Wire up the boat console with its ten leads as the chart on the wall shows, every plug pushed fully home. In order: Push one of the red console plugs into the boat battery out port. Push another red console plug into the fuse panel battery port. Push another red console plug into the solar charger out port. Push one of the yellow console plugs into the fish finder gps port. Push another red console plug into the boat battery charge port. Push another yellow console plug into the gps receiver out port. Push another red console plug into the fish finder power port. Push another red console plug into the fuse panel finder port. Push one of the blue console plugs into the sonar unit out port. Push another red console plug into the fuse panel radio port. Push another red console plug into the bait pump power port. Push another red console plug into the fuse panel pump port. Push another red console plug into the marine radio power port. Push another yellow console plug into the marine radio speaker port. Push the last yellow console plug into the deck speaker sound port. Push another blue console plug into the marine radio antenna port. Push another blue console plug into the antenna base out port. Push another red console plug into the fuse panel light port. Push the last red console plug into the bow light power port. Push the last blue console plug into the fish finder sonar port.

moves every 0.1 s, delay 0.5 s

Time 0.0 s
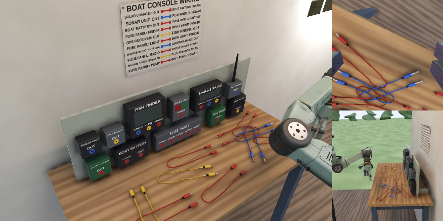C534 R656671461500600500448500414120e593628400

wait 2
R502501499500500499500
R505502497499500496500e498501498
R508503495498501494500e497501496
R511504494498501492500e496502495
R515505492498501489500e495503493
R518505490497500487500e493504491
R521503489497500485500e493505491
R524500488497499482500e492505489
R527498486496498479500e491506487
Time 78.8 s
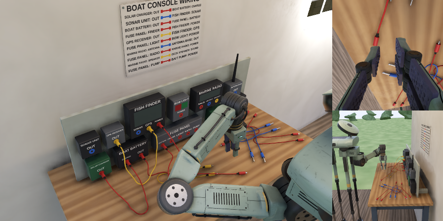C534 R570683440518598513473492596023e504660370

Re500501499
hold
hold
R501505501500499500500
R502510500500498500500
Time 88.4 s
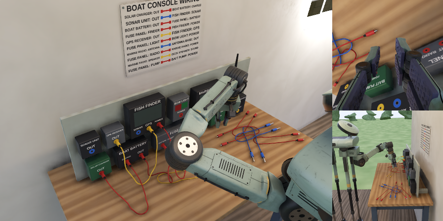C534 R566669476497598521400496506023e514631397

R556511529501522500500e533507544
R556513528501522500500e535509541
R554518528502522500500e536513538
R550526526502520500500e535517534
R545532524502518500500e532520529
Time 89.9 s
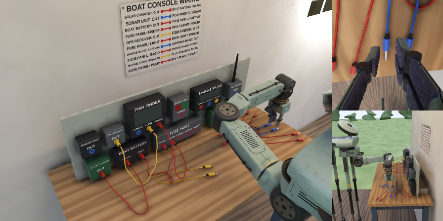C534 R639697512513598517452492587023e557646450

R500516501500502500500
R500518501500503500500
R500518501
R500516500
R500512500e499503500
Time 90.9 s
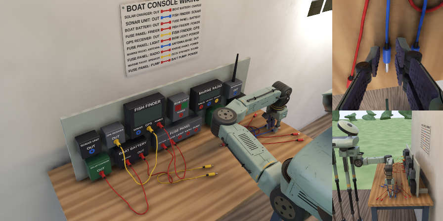C534 R639707512515597516455492589023e556653450

R500502500500500500490
R500502500500500500490
R501502499500500500481
hold
hold
hold
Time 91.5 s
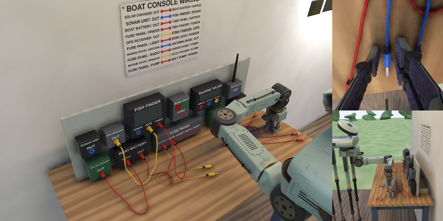C534 R638708512515597517455491589019e555653450

hold
hold
hold
R500497498
R499489496
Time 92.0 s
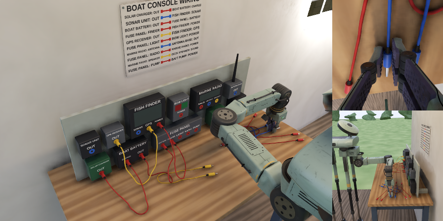C534 R638708513515597517455491589012e555653450

R495477492
R491469486500498500500e490482492
R488464482500496500500e485479488
R485463477499496500500e483480486
R484463476498495500500e484479485
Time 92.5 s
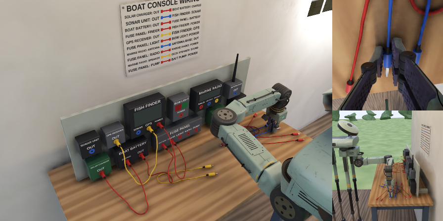C534 R638706512515597517455491589011e555652450

R483463476499495500500
R483462477499495499500
R482462479499495499500
R481461482499496500500e488480483
R481460484499496500500e490479483
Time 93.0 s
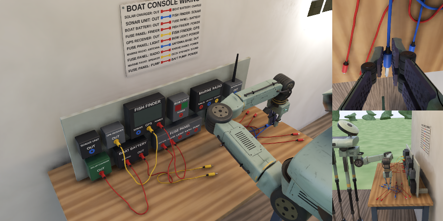C534 R631688501514597518449492586011e547642443

R482458485499496500500e492481484
R481458487499496500500e494482485
R481459489499497499500e495483485
R481458489499497499500e496483485
R481459488499496500500e497483486
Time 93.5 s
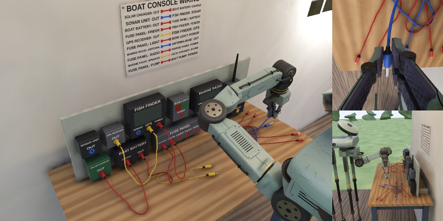C534 R621666490514597519442493581011e539632434

R481458488499496500500e498482486
R481459488500496500500e499483485
R480460487500496500500e499484485
R478462485499495500500e498484483
R476465482499494500500e496485480
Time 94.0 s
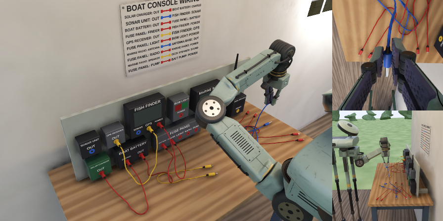C534 R611643484514597519436494577011e535622425

R473470479500491500500e492489477
R469474476500489499500e489491474
R467480473499488499500e487494471
R465485471499486500500e486496468
R466488471499486500500e486498467
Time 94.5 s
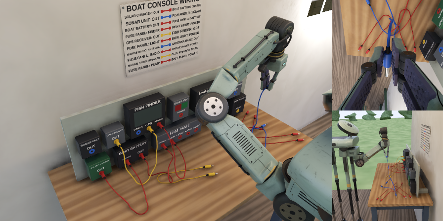C534 R599622475513597519430495571011e534613416

R465489470499485500500e487496462
R465490470499485500500e490493456
R465490470500486500500e493491451
R465490471500486499500e497491451
R468491472499487499500e501492454
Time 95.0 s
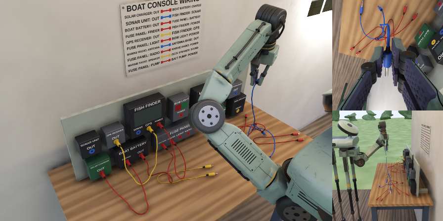C534 R583612462510597522416496554011e528611403

R474492477499489500500e504493463
R481494484500492500500e504495474
R489497491500495500500e502498485
R495500496
hold
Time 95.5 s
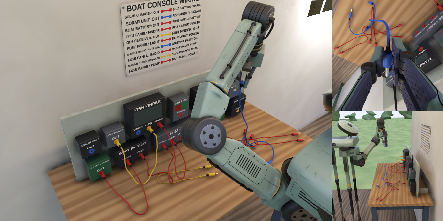C534 R562606445505597524404498527011e523607373

R500500501
hold
hold
hold
hold
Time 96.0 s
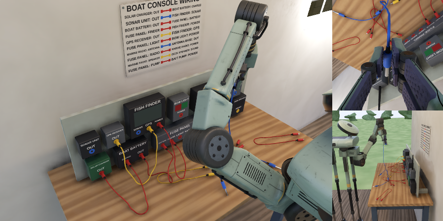C534 R556604440503597524402498519011e523606366

hold
hold
hold
hold
R496492497504498499500
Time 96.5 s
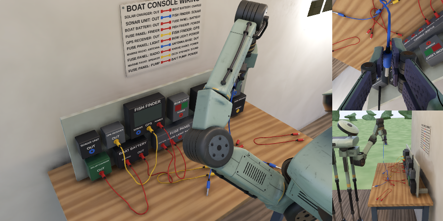C534 R556604440503597524402498519011e523606366

R490484494510496498500
R484476490516493498500
R479471486519491498500
R470472480520489498500e496515464
R461478475518487499500e496518464
